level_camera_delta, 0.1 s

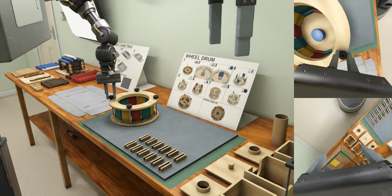R 134 80 463, 0 100 0, -10 0 99, 110. L -202 436 1206, 0 100 0, -100 0 -8, 24. Base. Camera 552, -2 35 94, 100 6 0

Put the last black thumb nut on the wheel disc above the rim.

R501500501 L500502500500533501515
